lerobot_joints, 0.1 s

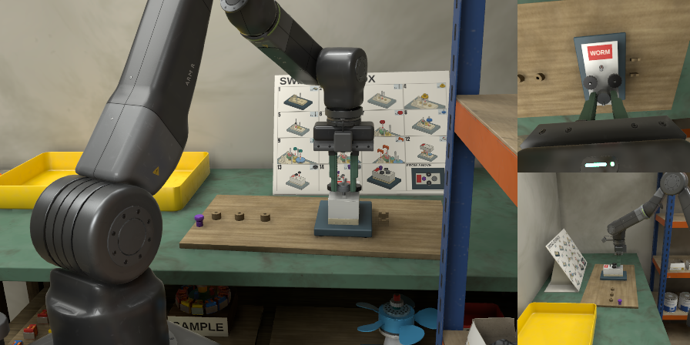R joints -5 43 77 0 60 -24, 607 -17 102, 0 0 -100, 49 -87 0, 25. Torso joints 440. Base. Camera -322 -582 467, 73 61 -30, 63 -77 -4
{"j1.pos": -5.1, "j2.pos": 42.7, "j3.pos": 77.3, "j4.pos": 0.0, "j5.pos": 60.0, "j6.pos": -24.2, "grip.pos": 22, "t1.pos": 439.5, "forward.pos": 0.0, "left.pos": 0.0, "turn_left.pos": 0.0}

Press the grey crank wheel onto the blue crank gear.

{"j1.pos": -5.1, "j2.pos": 42.4, "j3.pos": 77.2, "j4.pos": 0.0, "j5.pos": 60.2, "j6.pos": -24.2, "grip.pos": 0, "t1.pos": 439.9, "forward.pos": -0.1, "left.pos": 0.1, "turn_left.pos": 0.0}
